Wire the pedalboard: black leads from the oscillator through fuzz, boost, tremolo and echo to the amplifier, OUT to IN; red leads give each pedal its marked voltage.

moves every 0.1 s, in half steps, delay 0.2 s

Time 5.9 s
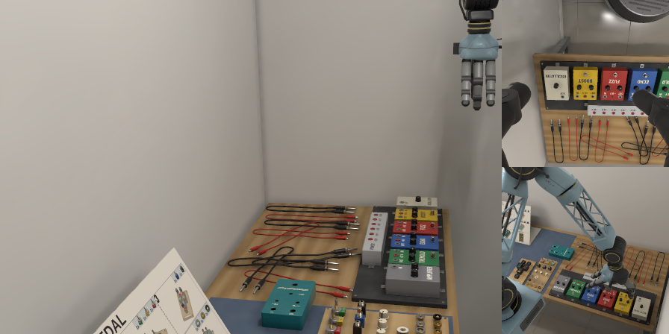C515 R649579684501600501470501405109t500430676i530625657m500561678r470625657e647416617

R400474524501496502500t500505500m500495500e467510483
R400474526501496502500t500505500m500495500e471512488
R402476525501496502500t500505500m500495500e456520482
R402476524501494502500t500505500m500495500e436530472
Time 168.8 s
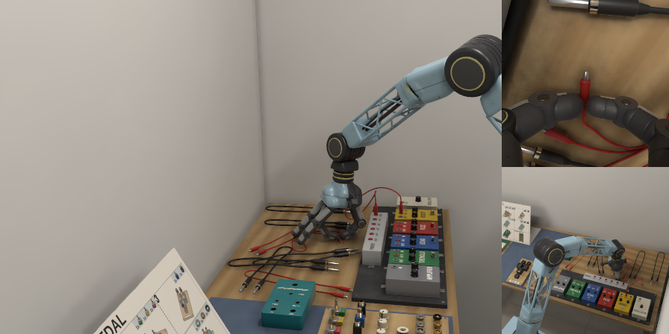C515 R555678679491600499402491484003t500485658i530619661m500511660r470619662e625547606

Ri500492506r500492505
Ri500492505r500492505
R500492500i500492505r500492505
R500484500i500493504r500493504
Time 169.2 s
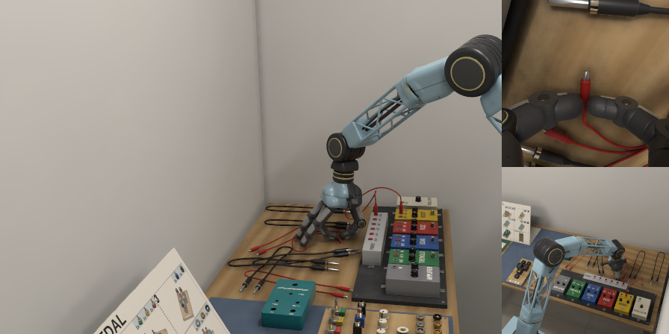C515 R555678679491600499402491484002t500486659i530611668m500511660r470608670e625547606

R500474500i500493504r500495503
R500470500
R500478500i500495502r500497501
hold
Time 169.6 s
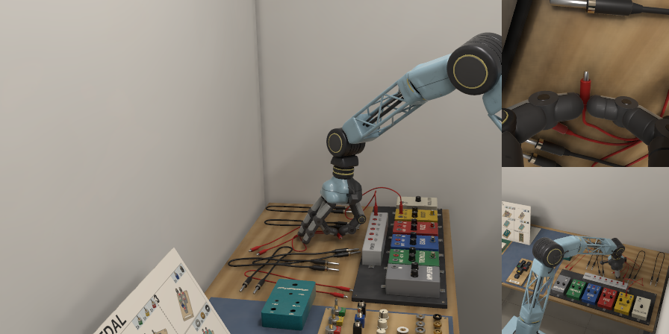C515 R555674679491600499402491484002t500486659i530602673m500511660r470600674e626546605

Ri500497501r500499500
Ri500496502r500497501
R500502500498500501500
R500514500
